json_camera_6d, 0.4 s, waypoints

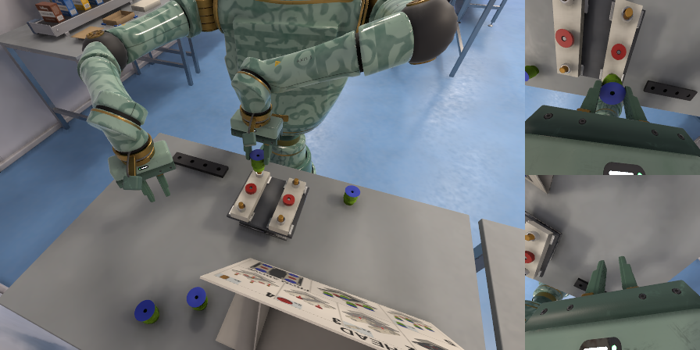R -235 40 602, 3 66 75, -89 35 -28, 24. L -12 -47 681, 2 65 76, -93 -27 25, 39. Base. Camera 655, -3 -65 -76
{"right": {"position": [-0.235, 0.040, 0.602], "rotation": [0.450, 0.663, -0.597, -0.892, 0.354, -0.280], "gripper": 0.024}, "left": {"position": [-0.012, -0.047, 0.681], "rotation": [-0.368, 0.709, -0.602, -0.930, -0.270, 0.251], "gripper": 0.039}, "base": [0.000, 0.000, 0.000]}

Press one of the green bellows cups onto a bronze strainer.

{"right": {"position": [-0.235, 0.041, 0.602], "rotation": [0.448, 0.667, -0.595, -0.894, 0.349, -0.282], "gripper": 0.024}, "left": {"position": [-0.014, -0.039, 0.675], "rotation": [-0.368, 0.710, -0.601, -0.930, -0.269, 0.251], "gripper": 0.029}, "base": [0.000, 0.000, 0.001]}
